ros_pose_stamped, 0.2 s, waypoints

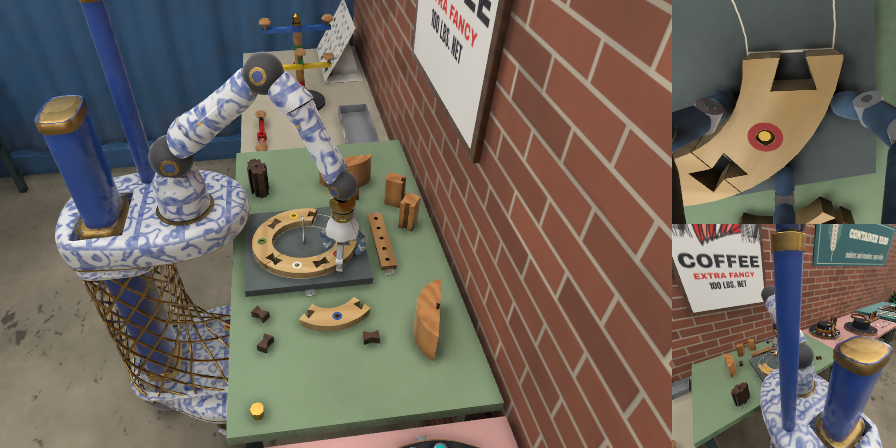R 485 -143 42, -1 1 -100, 71 -71 -1, 80, tips 0 -49 147, 41 24 147, -41 24 146. Base. Camera 355 -1145 1068, 8 74 -67, 99 -13 -2
pose: {position: {x: 0.4848, y: -0.1429, z: 0.0416}, orientation: {x: -0.924, y: -0.383, z: 0.003, w: 0.007}}
gripper: {position: 0.0804}
thumb: {thumb_x: 0.0000, thumb_y: -0.0488, thumb_z: 0.1469}
index: {index_x: 0.0415, index_y: 0.0242, index_z: 0.1466}
middle: {middle_x: -0.0412, middle_y: 0.0243, middle_z: 0.1463}
base: {forward: 0.0000, left: 0.0000, turn_left: 0.000}

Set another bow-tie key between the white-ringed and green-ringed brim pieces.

pose: {position: {x: 0.4849, y: -0.1429, z: 0.0504}, orientation: {x: -0.924, y: -0.383, z: 0.003, w: 0.007}}
gripper: {position: 0.0806}
thumb: {thumb_x: 0.0000, thumb_y: -0.0481, thumb_z: 0.1468}
index: {index_x: 0.0419, index_y: 0.0243, index_z: 0.1466}
middle: {middle_x: -0.0413, middle_y: 0.0242, middle_z: 0.1464}
